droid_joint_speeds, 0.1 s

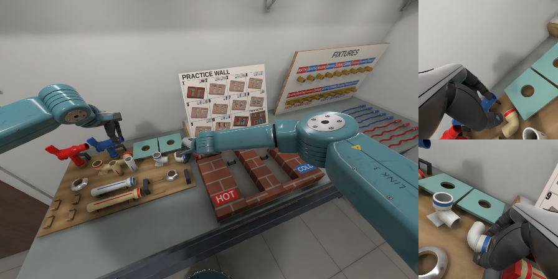R joints 92 5 -111 78 48 -36 90, 550 111 32, -5 34 -94, 95 30 6, 17, tips 15 24 124, 15 68 125, 7 44 69. L joints 85 64 -74 110 53 -80 65, 544 341 156, 0 0 -100, -95 -32 0, 16, tips 15 -25 124, 15 -69 125, 7 -43 74. Torso joints 299. Base. Head 0 43. Camera 154 0 510, 73 0 -68, 0 -100 0

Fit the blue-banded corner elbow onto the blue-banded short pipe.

[0.00, 0.00, 0.00, 0.00, 0.00, 0.00, 0.00, 0.98, 0.000, 0.000, 0.000, 0.000, 0.000, 0.000, 0.000, 0.000, 0.000, 0.00, 0.00, 0.00, 0.00, 0.00, 0.00, 0.00, 0.83, 0.000, 0.000, 0.000, 0.000, 0.000, 0.000, 0.000, 0.000, 0.000, 0.000, 0.000, 0.000, 0.00, 0.00, 0.00]
